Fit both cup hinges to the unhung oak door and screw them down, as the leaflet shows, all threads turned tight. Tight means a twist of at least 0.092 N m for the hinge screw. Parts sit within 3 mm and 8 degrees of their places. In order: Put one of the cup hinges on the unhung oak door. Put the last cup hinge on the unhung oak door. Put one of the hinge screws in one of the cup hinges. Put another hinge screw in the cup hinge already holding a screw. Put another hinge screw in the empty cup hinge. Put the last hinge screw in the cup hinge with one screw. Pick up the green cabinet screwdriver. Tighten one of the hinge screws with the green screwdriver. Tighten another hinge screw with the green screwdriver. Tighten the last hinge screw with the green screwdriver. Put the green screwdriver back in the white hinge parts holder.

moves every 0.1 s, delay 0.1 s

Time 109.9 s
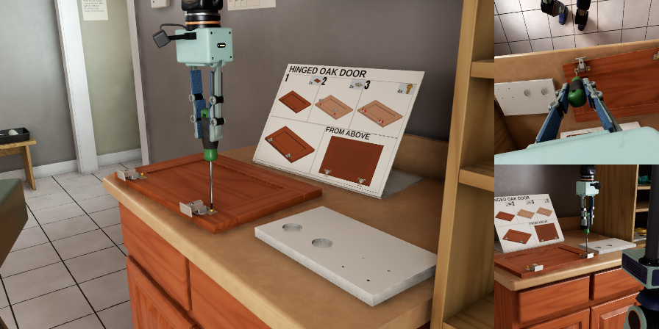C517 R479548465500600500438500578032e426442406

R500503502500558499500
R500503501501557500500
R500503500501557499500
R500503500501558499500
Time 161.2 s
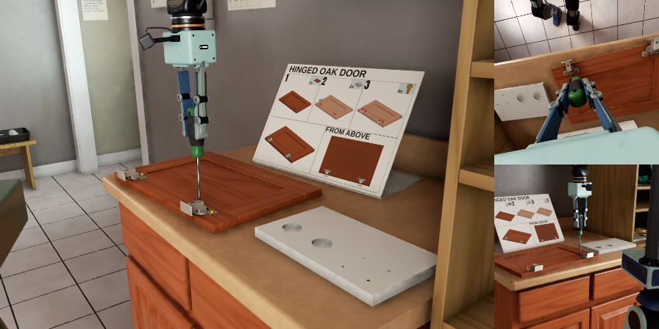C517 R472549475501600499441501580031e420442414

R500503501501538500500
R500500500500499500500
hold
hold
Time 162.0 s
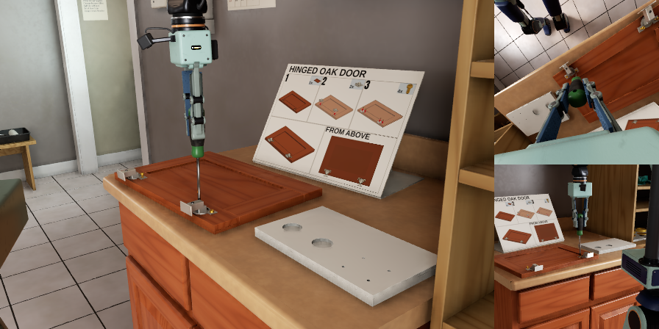C517 R472549475501600499464501593031e419442415

R500503500500518499500
hold
hold
hold
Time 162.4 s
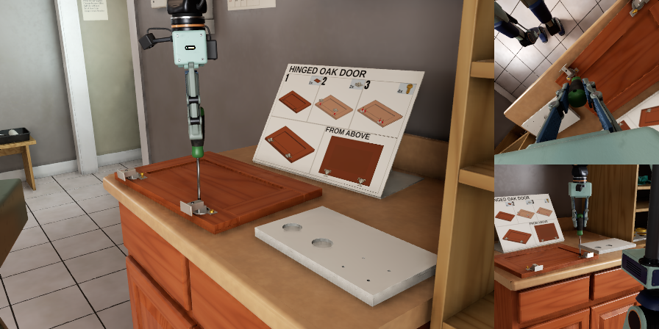C517 R472549474501600499485501599031e418442415

R500501500500496500500
R500499501500491500500
R500495501500492500500
R500489501500494500500
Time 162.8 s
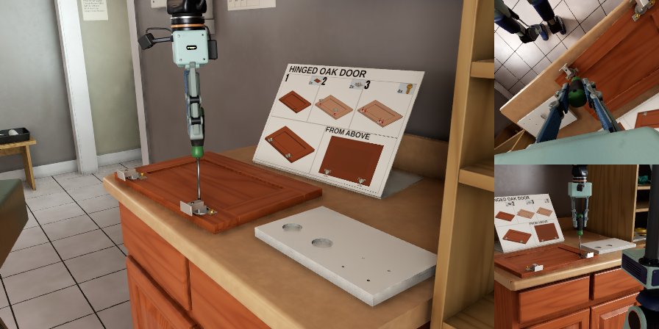C517 R472548475501600499478501597031e418442415

R499482502501482501500
R496479505501466502500
R487483514500455502500
R479488526500448502500
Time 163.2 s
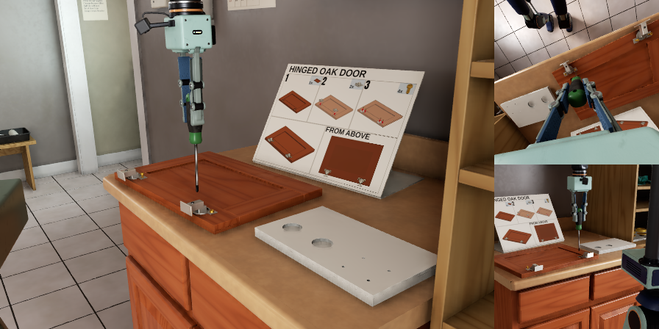C517 R471541476501600500445500584031e417441413

R472494535499444501500
R469498539500445501500
R467500540500446501500
R467500539500445501500
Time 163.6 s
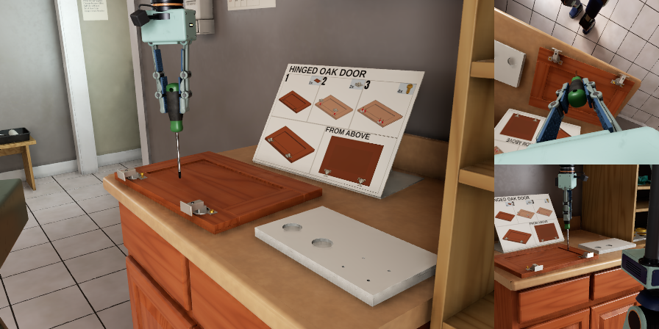C517 R458539491500600499401500517031e418442417

R467500540501445501500
R467500541501445501500
R468500539500445501500
R469501538500445501500
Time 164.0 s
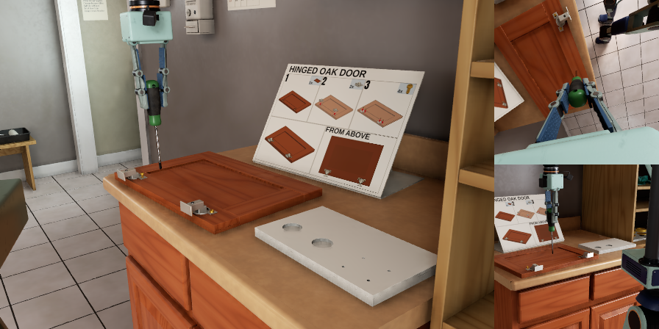C517 R443539508500600499422500438031e421446425

R473503534500446501500
R477505527500446501500
R485508517500444502500
R493510509500444502500
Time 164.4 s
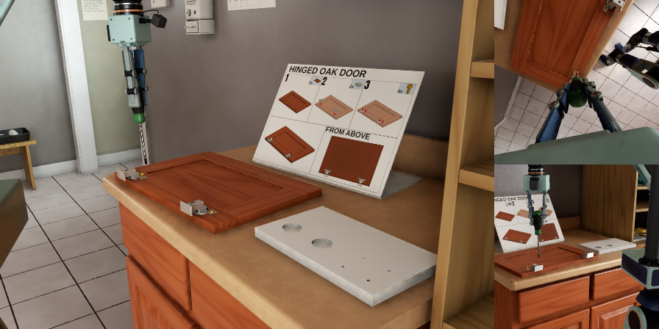C517 R431540521500600499493499400031e426453435

R499507503500446501500
R500503501500449501500
R500501500500468501500
hold
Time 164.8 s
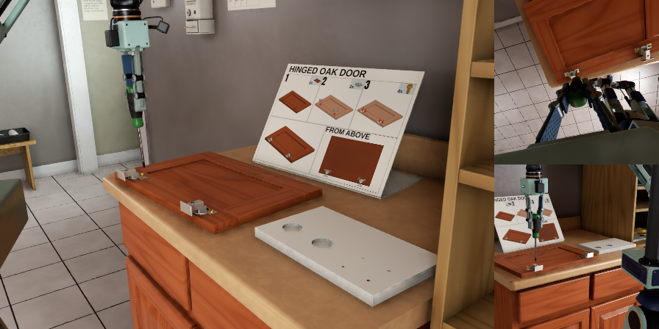C517 R430543523500600500564500423031e431456436

hold
R499500500500500500500
hold
hold
R498503498
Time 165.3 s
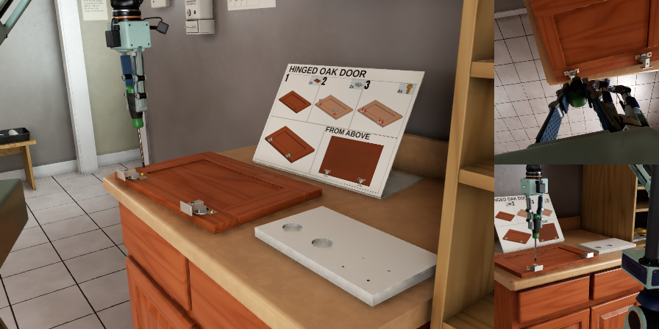C517 R430543523500600500567500426031e432457436

R496507497
R497508498
R498508499500504500500
R499505500500523500500
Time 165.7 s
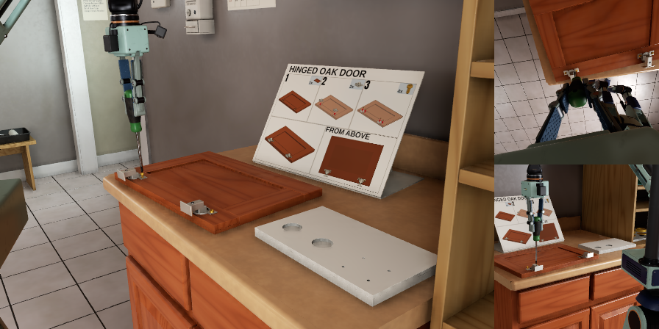C517 R429546522500600500566500425031e432456436

R499502501501545499500
R499501501501556499500
R499501501501558499500
R500501501501557499500
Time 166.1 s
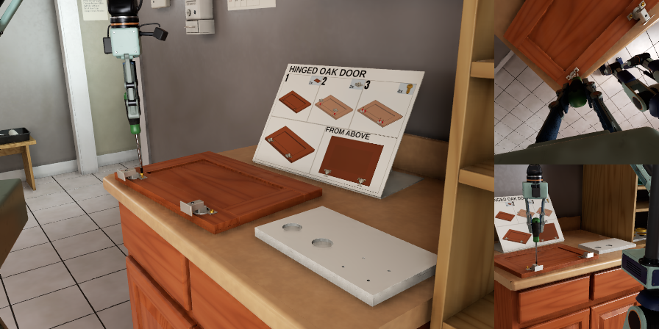C517 R429547522500600500507500400031e428455437

R500501501501557499500
R500501501500557499500
R500501501500558499500
R500501500500558499500
